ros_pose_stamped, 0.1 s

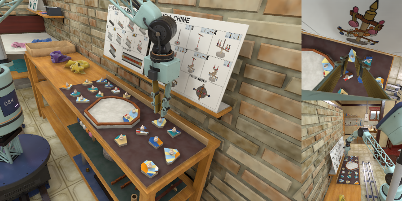R 990 -154 89, 7 9 -99, 78 -63 -1, 28. Base. Camera 975 -872 522, -4 88 -48, 99 8 7
pose: {position: {x: 0.9902, y: -0.1540, z: 0.0895}, orientation: {x: -0.902, y: -0.428, z: -0.050, w: 0.028}}
gripper: {position: 0.0275}
base: {forward: 0.0000, left: 0.0000, turn_left: 0.000}

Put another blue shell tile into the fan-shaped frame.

pose: {position: {x: 0.9926, y: -0.1536, z: 0.0827}, orientation: {x: -0.887, y: -0.454, z: -0.071, w: 0.036}}
base: {forward: -0.0001, left: 0.0000, turn_left: 0.000}
